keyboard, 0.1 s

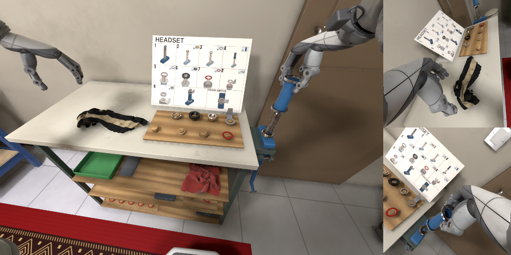R 282 184 385, 0 100 2, -9 -2 100, 26, tips 15 27 134, 25 70 136, 7 68 135, -11 46 60. L -434 213 457, 0 100 0, -82 0 -57, 81, tips 11 -2 134, 25 -100 136, 7 -100 135, -11 -100 131. Base. Head 5 42. Camera 390, 0 67 74, 100 0 0

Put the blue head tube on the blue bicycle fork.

R> f17 x15 L> x1
